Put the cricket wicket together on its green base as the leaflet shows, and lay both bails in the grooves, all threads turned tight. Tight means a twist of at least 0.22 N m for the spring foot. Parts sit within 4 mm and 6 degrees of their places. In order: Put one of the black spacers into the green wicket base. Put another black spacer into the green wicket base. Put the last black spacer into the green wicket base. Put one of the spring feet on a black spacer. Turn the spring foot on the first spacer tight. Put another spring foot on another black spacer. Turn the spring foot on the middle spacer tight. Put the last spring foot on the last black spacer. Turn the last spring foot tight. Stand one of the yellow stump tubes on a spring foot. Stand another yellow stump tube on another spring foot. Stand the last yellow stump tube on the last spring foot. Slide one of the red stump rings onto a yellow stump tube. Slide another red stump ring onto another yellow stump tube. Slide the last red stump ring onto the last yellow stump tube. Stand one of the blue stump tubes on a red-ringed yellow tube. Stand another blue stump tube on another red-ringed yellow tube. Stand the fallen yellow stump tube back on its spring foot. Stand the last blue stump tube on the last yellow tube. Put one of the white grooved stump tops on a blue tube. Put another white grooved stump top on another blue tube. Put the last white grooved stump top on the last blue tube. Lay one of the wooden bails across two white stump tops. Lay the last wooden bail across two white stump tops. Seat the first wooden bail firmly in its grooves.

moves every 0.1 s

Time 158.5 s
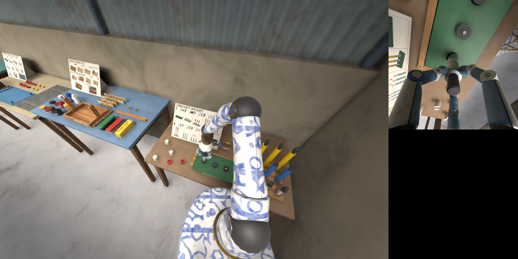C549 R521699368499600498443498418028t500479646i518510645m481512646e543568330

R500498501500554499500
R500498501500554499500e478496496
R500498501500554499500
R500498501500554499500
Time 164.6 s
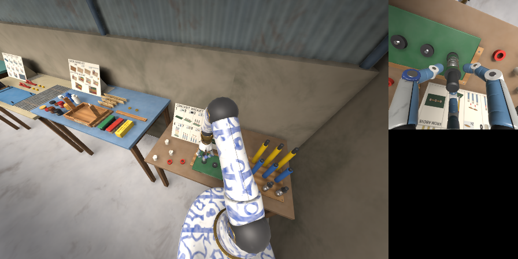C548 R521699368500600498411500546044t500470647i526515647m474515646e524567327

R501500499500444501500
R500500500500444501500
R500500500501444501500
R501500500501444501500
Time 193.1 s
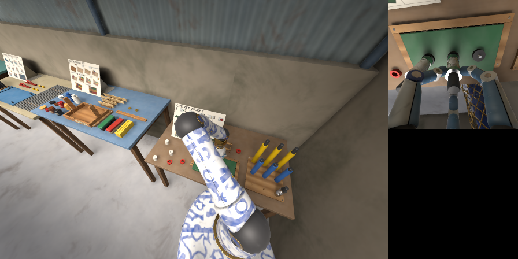C548 R541699360501600498547498412027t500479645i518512646m482511646e499578323

R500500502500556499500
R500500502500556499500e488513498
R500500502501557499500
R500500502501557499500
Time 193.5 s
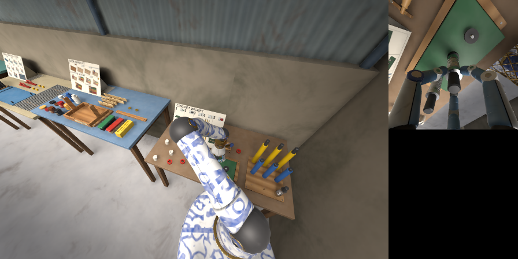C548 R541699360501600498468499405027t500479645i519512646m483512646e494582322

R501500502500554500500e491511499
R501500501500534500500
hold
hold
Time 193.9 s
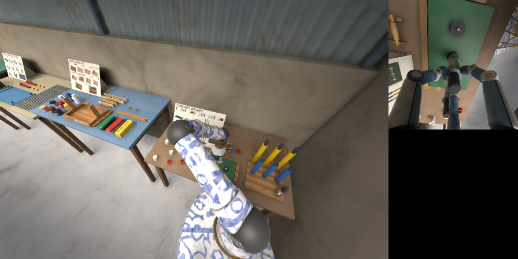C548 R541699360501600498434499425027t500479645i519512646m483512646e492585321

hold
Rt499510496i486491493m513492494
R501500501500498500500t500501500i499500500m501500500
R501501501500493500500t500499500i501500500m499500500
R500501501500486500500t500498500i501500500m499500500
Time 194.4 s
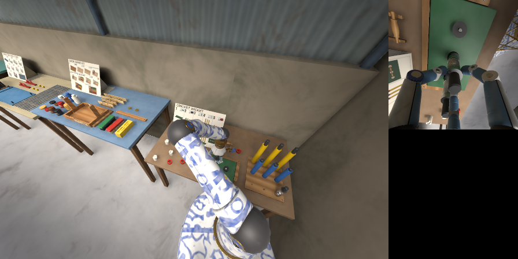C548 R541699361501600498439499421032t500478645i521514646m481513646e492585321

R500501500500469500500t500498500i501499500m499500500
R500500500500453501500t500497500i502500500m499501500e506492501
R500499500500445501500t500497500i503501499m497502499
R500500500500443501500m498502499
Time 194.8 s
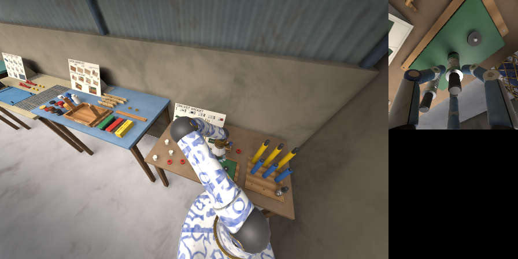C548 R541699361501600498503498400037t500474646i523514646m479514646e495582322

R500500500500443501500
R500499500500444501500t500498500i501500500m497501500e511491502
R500499500500444501500t500497501i501500501m497500501
R500500500500444501500i501500501m497500501
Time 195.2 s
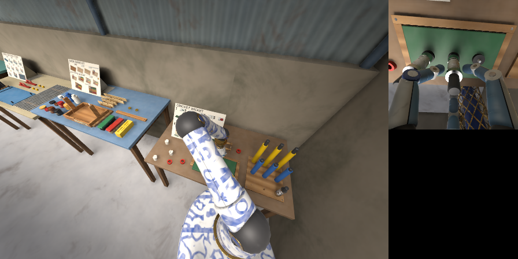C548 R541699361501600498575498434042t500472646i525515646m476515646e500578323

R500500500500444501500
R499499500500444501500
R499499499500443500500t500499500e515489501
R500499500500443501500
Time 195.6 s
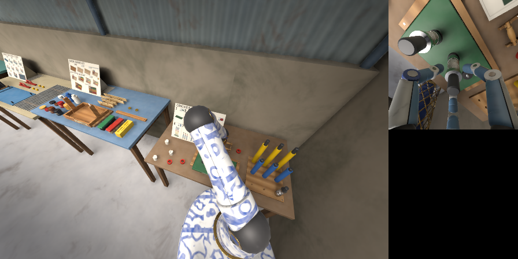C548 R541699361502600498599499511043t500470646i526515647m475515646e507572324

R501500500500444501500
R501500500500444501500
R500500500499444501500e516492502
R500499500499444500500
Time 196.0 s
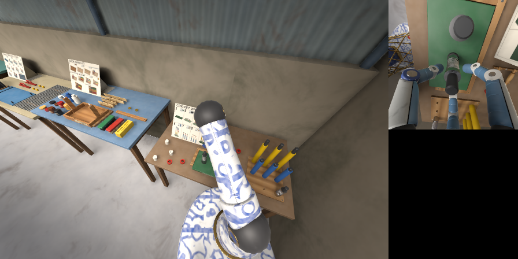C548 R541699361501600498559501580044t500470646i526515647m475515646e515568325

R500499500500444501500
R500500500500444501500
R501500500499443501500
R500500500499443500500
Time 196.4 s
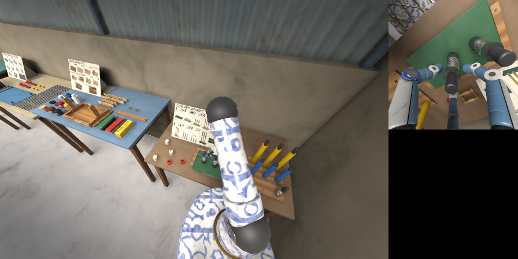C548 R541699361501600498480502598044t500470646i526515647m475515646e523565325

R500500499499444501500
R500499499499445501500
R500499500499444501500e517497500
R500500500500444501500
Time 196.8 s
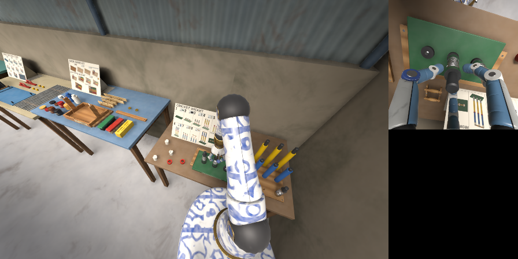C548 R540699361501600498414502552044t500470646i526515647m475515646e531563325

R500500500500444501500
R501500500499445501500
R500500500499444501500
R500500500499444501500e514500501
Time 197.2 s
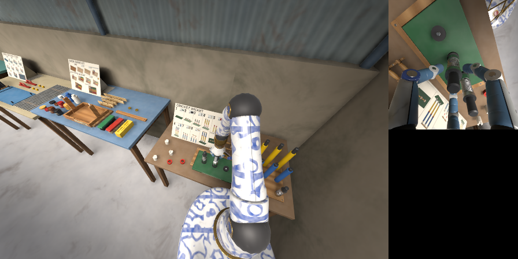C549 R540699361501600498404500472044t500470646i526515647m475515646e540563326

R500499499499444501500
R500500499500445501500
R501500500500445501500
R500500500499444501500
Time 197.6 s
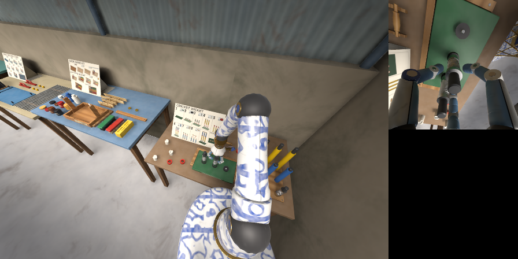C548 R540699361501600498455499410044t500470646i526515647m475515646e547563326

R500500500499444500500
R500500500499448501500
R500500500500467501500e518503499
hold
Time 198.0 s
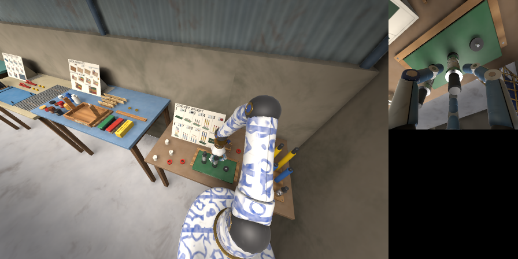C548 R540699361501600498514498401044t500470646i526515647m475515646e554565326

R500500500500499500500
hold
hold
Rt500502500i498498500m502499500
R500499499500501500500t500508500i493496500m507496500
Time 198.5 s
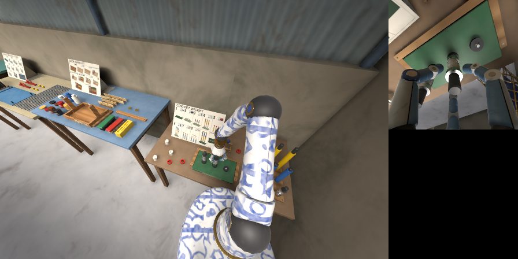C548 R540699361501600498514498401043t500470646i525515647m475515646e555565326

R500499500500502500500t500512500i490494500m510494500
R500500500t500505499i493496498m507496498
R500500500500501500500t500511495i484491492m516491492
R500500500500505500500t500517490i475486484m524486484
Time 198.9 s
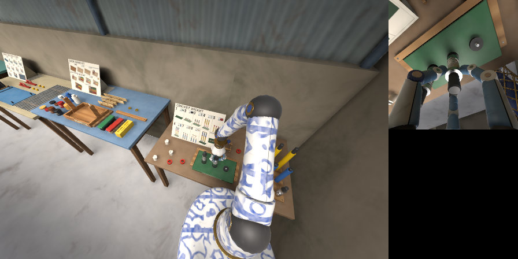C548 R540699361501600498512498401029t500478646i520511647m480511646e555565326

R500500500501523500500t500519490i474486484m525486484
R500499500501542499500i473486483m525485484
R500499500501552499500
R500499500501554499500
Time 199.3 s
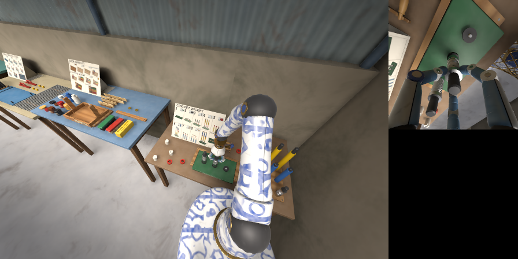C549 R540699360501600498462499408028t500479645i520511646m481511646e550564326

R500499500501554499500
R500499500501554499500
R500499500501554499500
R499498500501554499500e480499499
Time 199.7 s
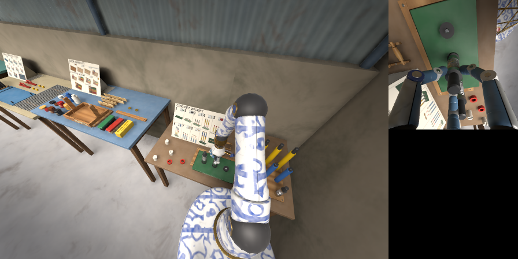C548 R540699360501600499407501463028t500479645i520511646m481511645e543563326

R499498500500553499500
R499499500501553500500
R499498500501554499500
R500498500501554499500e479501499
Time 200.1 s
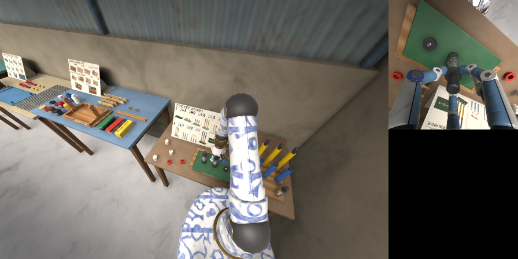C548 R540699360501600499408502540028t500478645i519510646m481510645e536563326

R499498500500553499500
R499498500500553499500
R499498500501553499500
R499498500501554499500t500520490i474487484m525488485
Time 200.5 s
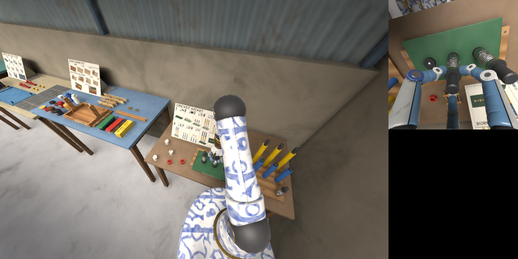C549 R541699360501600498464502593028t500478646i519510646m481509645e528564325

R499498500500553499500
R499498500500553500500e478505498
R499498500501554499500
R499498501501554499500
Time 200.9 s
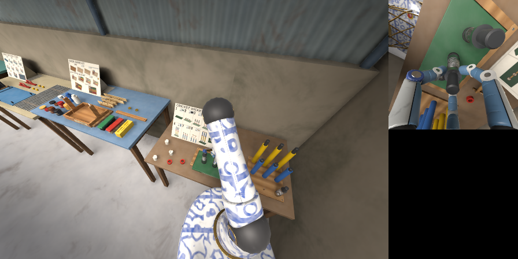C549 R541700360501600498541501591028t500478645i519510646m481510646e519567325

R499498501500554499500
R499498500500553499500
R499498500500553499500i475486485m527488484
R499498500500554500500
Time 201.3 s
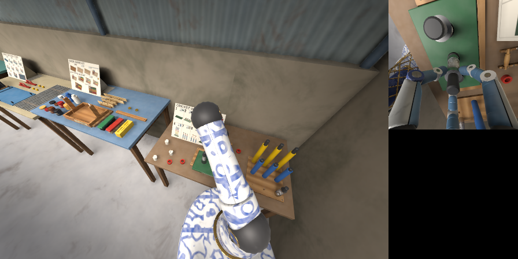C549 R541700360501600498594499535028t500479645i518511646m480510646e511570324

R500498500500553500500e480510497
R500498500500554499500
R500498501500554499500
R500498500500554499500i474486484m526485484
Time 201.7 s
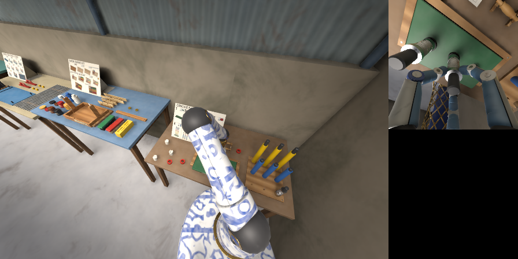C548 R541699360501600498591498458028t500479645i519511646m481512646e504574323

R500498500500554499500
R500498500500553499500e484511497
R500498500500553499500
R500498500500553499500
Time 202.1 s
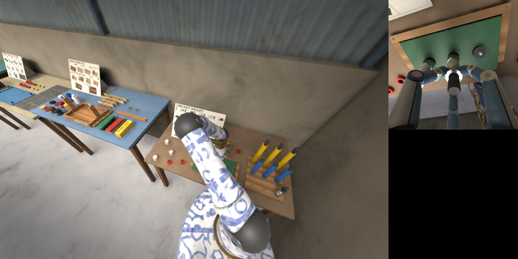C549 R541700360501600498534498406028t500479645i519511646m481512646e498579322

R500498500500554499500
R500498500500554500500e489510497
R500498499500554500500
R500498499500550499500
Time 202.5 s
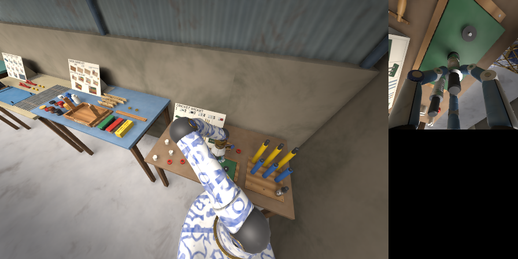C549 R541699360501600499457499410028t500479645i520510646m482511646e494583322

R500498499500533499500i472487483m524485484
hold
hold
hold
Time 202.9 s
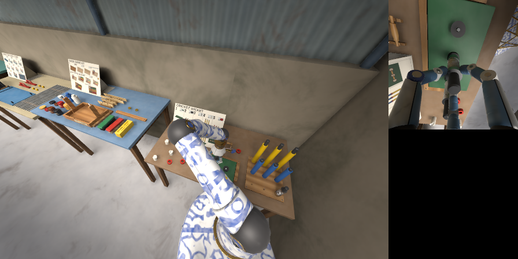C549 R541699360501600499433500426027t500479645i520510646m482511646e492584321

Rt500510496i485493493m513492493
R500498500500497500500t500501500i499500500m501500500
R500498500500492500500t500499500i501500500m499500500
R500498499499484500500t500499500i501500500m499501500e501499500
R501499499499468501500t500498499i500500499m498501499
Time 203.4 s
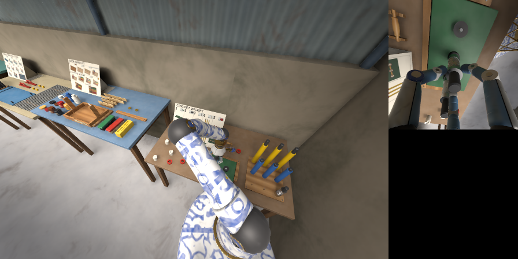C548 R541699360501600499442500419032t500477646i523512647m480512646e493584321

R501500499499453501500t500498499i501500499m498502499
R500500499500445501500t500494500i504502499m495503500e509491502
R500500500500443500500t500495501i504503500m495503501
R500500499500443500500i502503500m496502501
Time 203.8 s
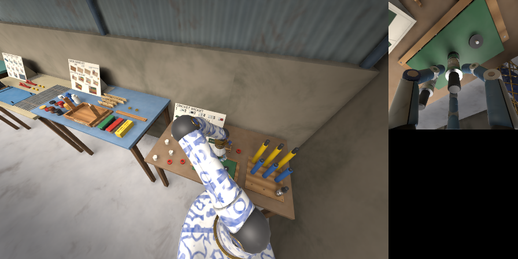C548 R541699360501600498513498401040t500472646i525513646m476514646e496580322

R500499500500444501500t500498501
R500499500500444501500e513489502
R500500500500444501500
R500500499500444501500
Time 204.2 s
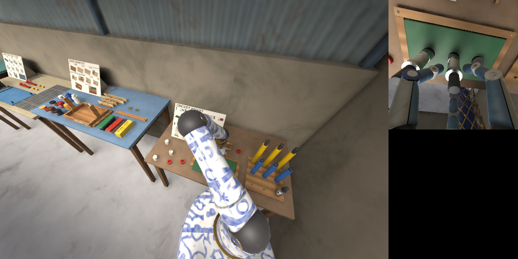C548 R541699360501600499582498443044t500470647i526515646m475515646e502575323

R501499500500444501500
R500499500500443500500
R500500500499443500500e515491502
R500500500499444501500
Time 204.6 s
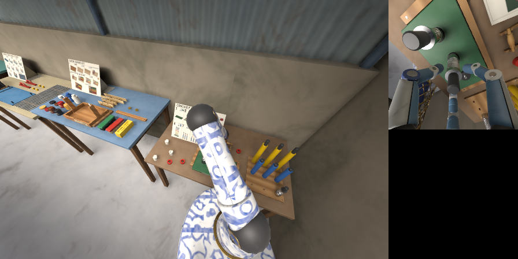C548 R541699360502600498598499521044t500470647i526515646m474515646e509571324

R500500500499444501500
R500499500500444501500
R500499500500443501500
R500499500499443501500e518493501
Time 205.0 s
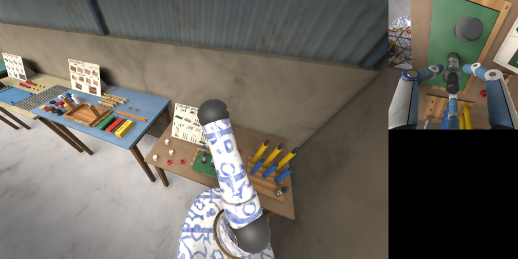C548 R541699360501600499551501586044t500470647i526515646m474515646e518567325

R500500500499444501500
R500500500499444501500
R501500500500444501500
R500499500500444501500
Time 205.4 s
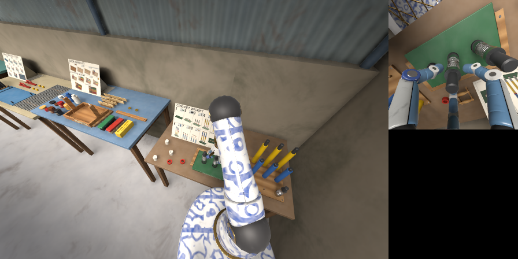C548 R541699360501600498470502595044t500470647i526515646m474515646e527564325

R500499500499445501500
R500500499499445500500
R500500500499444501500e515498501
R500500500499444501500
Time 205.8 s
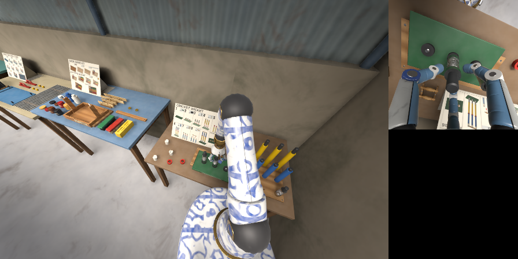C548 R540699360501600498410502543044t500470647i526515646m474515646e534563326

R500500500499444501500
R500500500500444501500
R500499500500444501500
R500499499499444501500
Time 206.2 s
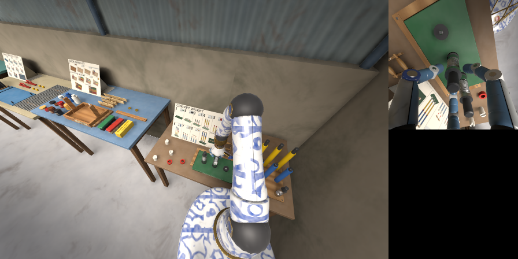C548 R540699360501600498407500463044t500470647i526515646m474515646e542563326

R500500500499444501500
R500500500499445501500
R500500500499445501500e515502499
R500500500500444501500
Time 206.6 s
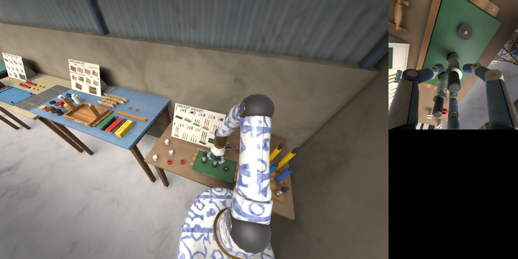C548 R540699360501600498465498406044t500470647i526515646m474515646e550564326

R500500500500448501500
R501500500500467500500
R501500500500488500500
hold
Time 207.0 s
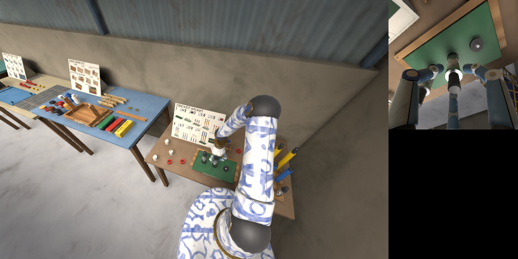C548 R540699361501600499515498401044t500470647i526515646m474515646e554564325

hold
Rt500503500i498499500m502498500
R500500500500502500500t500508500i494496500m507496500
Rt500511500i491494500m510494500
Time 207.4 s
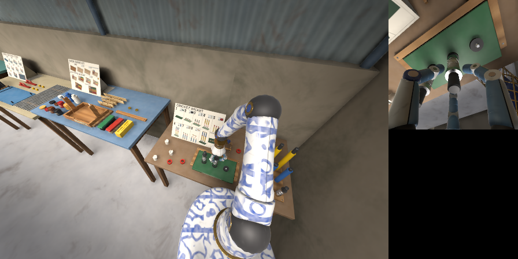C548 R540699361501600499514498401039t500473647i524514646m476514647e554564325

R500500500500502500500t500503499i497498499m504498499
Rt500509496i489493495m512493494
R500500500500505500500t500516491i479488488m521487487
R500499500500523500500t500521489i474486484m526485483
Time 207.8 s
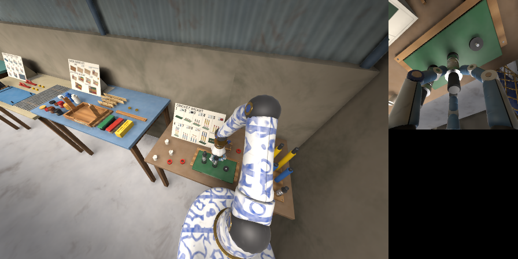C548 R540699360501600498510498400029t500478646i520511646m481512646e554564326

R500499500501542499500t500520490m525485484
R499499500501551499500t500517492i477489487m523486486
R499498499501554499500t500519491i475487485m525484485
R499499500501555499500
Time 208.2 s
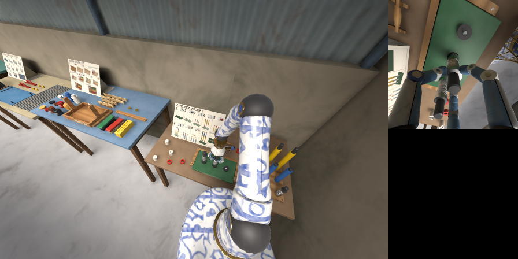C549 R540699360501600498444499417028t500479645i520510645m481511645e548563326

R499499500501553499500t500520490
R500498500501554500500i474488485m524485485
R500499500501554500500
R499499500500554499500
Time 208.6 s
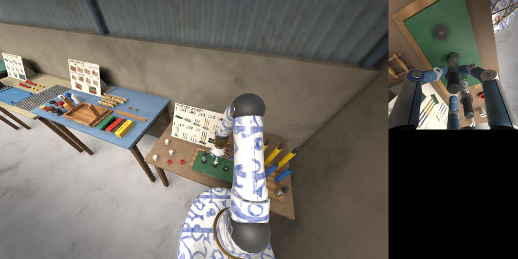C549 R540699360501600499402500482028t500478646i520510645m482511646e541563326

R499498500500553499500
R499499500501553499500
R499499500501554499500e479501499
R499498500500554499500i474489485m524484485
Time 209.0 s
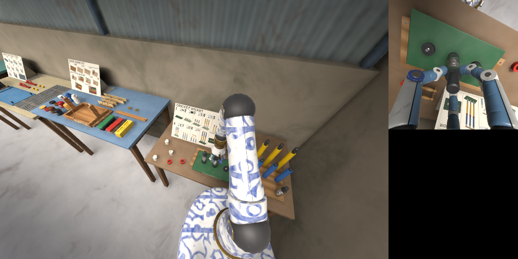C548 R540699360501600499418502557027t500478646i519510645m481511646e534563326

R499499500500554499500
R499499500501554499500
R499499500501553499500
R500499500500553500500
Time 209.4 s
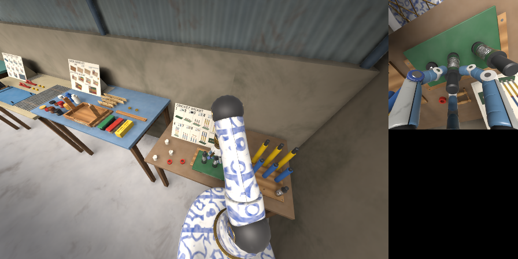C548 R541699360501600499483502599027t500478646i518510645m480510646e526565325

R500499500500553500500e478505499
R500499500500553499500
R499499500500553499500
R499499500501553499500i476488486m526485483
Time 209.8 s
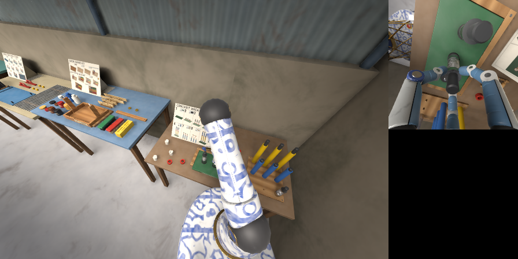C549 R541700360501600498558501582028t500479646i518511645m480510646e518567325

R500499500501554499500
R500499500500554499500
R500499499500554499500
R500499499500553499500e478510496
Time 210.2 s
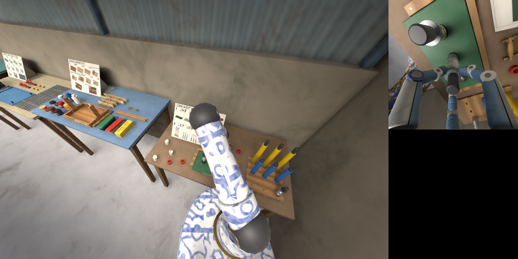C549 R541700360501600498599499516027t500479646i518511645m480510646e510571324

R500499499500553500500
R499499499500554499500
R500499499500554499500
R499499499500553499500
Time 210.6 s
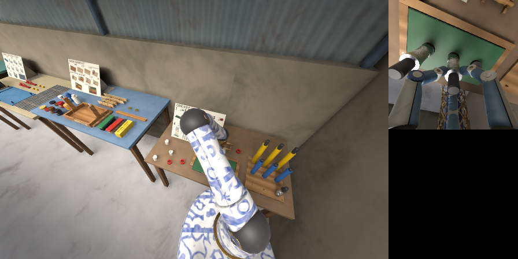C549 R541700360501600498581498441027t500479645i518511645m480511646e503575323

R500499499500554499500e484511497
R499499499500554499500
R499499499500553499500
R499499499500554500500e488510497
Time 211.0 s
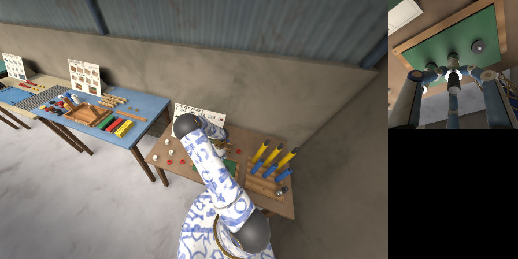C549 R541700360501600498515498401027t500479646i519511646m481511646e497580322

R499499499500554500500
R499499499500554499500
R499499499500550499500e490509497
R499499499500532500500
